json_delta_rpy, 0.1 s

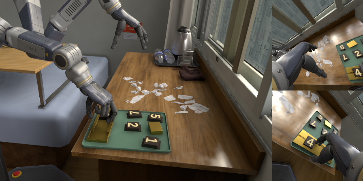R 379 -127 30, -10 2 -100, 97 -23 -10, 49, tips 15 15 124, 24 79 125, 6 79 125, -10 40 66, -22 39 59. L 494 3 252, 0 0 -100, -100 0 0, 96, tips 15 12 123, 21 -106 124, 4 -106 125, -13 -107 122, -28 -104 102. Camera 378 -798 439, 17 89 -41, 99 -17 5

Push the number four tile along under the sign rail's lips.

{}
